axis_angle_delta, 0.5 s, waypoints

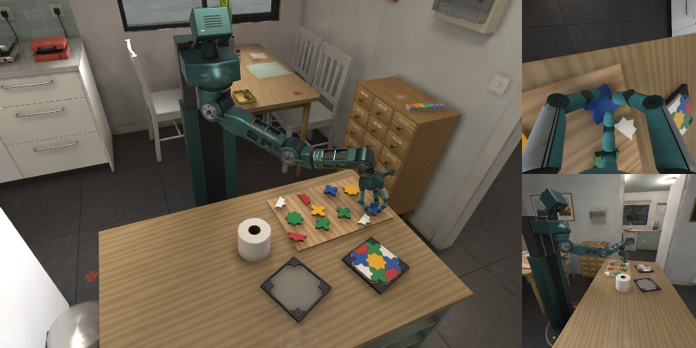R 539 502 33, 45 16 -88, 71 -66 24, 28, tips 0 -25 152, 13 7 148, -24 14 152. Base. Camera 1186 -248 908, -72 29 -64, 35 94 3

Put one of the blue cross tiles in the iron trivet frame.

position: 1.5 -2.4 2.8; rotation: -0.03 0.03 -1.00 2.3; gripper: 1.5; thumb: 0.0 0.7 -0.2; index: 0.3 0.2 0.2; middle: 0.8 -0.5 -0.3
base: 0.0 0.0 0.0
